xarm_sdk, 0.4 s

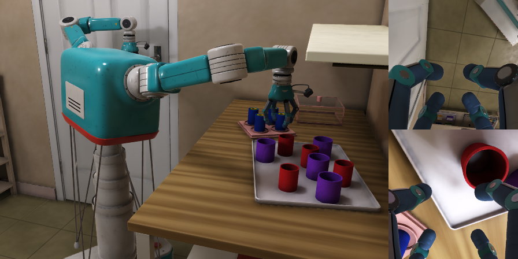R 391 -521 102, 2 -2 -100, -92 39 -3, 60, tips 0 -37 123, 36 0 123, 0 37 123, -36 0 123. L 302 385 161, -1 0 -100, 0 -100 0, 31, tips 0 23 123, 22 0 123, 0 -22 123, -22 0 123. Base. Camera -526 -1283 474, 56 76 -33, 81 -59 1
right.set_servo_cartesian([390.9, -520.9, 101.8, -178.3, -0.5, -113.1])
right.set_gripper_position(404)
right.move_thumb(0.0, -36.7, 122.9)
right.move_index(36.3, 0.0, 122.7)
right.move_middle(0.0, 36.6, 122.8)
right.move_ring(-36.3, 0.0, 123.1)
left.set_servo_cartesian([301.9, 384.6, 161.4, -179.9, 0.3, 0.0])
left.set_gripper_position(212)
left.move_thumb(0.0, 22.6, 122.9)
left.move_index(22.2, 0.0, 122.9)
left.move_middle(0.0, -22.2, 122.9)
left.move_ring(-22.2, 0.0, 122.9)
base.move(0.0, 0.0, 0.0)

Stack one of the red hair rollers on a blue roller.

right.set_servo_cartesian([373.2, -566.4, 83.9, -180.1, 0.0, -120.9])
right.move_thumb(0.0, -36.8, 122.9)
right.move_index(36.5, 0.0, 122.7)
right.move_middle(0.0, 36.9, 122.9)
right.move_ring(-35.9, 0.0, 123.2)
left.set_servo_cartesian([302.0, 384.7, 161.4, -179.9, 0.3, 0.0])
left.set_gripper_position(215)
left.move_thumb(0.0, 22.7, 122.9)
left.move_index(23.1, 0.0, 122.6)
left.move_middle(0.0, -23.1, 122.6)
left.move_ring(-23.0, 0.0, 122.6)
